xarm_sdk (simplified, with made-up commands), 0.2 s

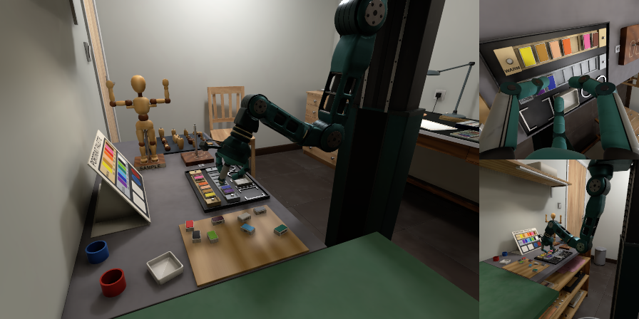R 433 -150 866, 1 -47 -88, -78 -55 29, 38, tips 0 -28 153, 23 14 152, -24 14 153. Base. Camera 795 501 1215, -50 -78 -37, -84 54 -1
arm.set_servo_cartesian([432.9, -149.5, 865.5, 161.9, -22.0, -47.6])
arm.set_gripper_position(219)
arm.move_thumb(0.0, -27.5, 152.6)
arm.move_index(23.4, 13.5, 152.2)
arm.move_middle(-23.9, 13.8, 152.8)
base.move(0.0, 0.0, 0.0)

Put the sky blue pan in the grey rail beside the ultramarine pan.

arm.set_servo_cartesian([436.6, -138.7, 868.4, 151.1, -25.8, -28.7])
arm.move_thumb(0.0, -27.4, 152.3)
arm.move_index(22.8, 13.7, 151.9)
arm.move_middle(-23.5, 13.7, 152.7)
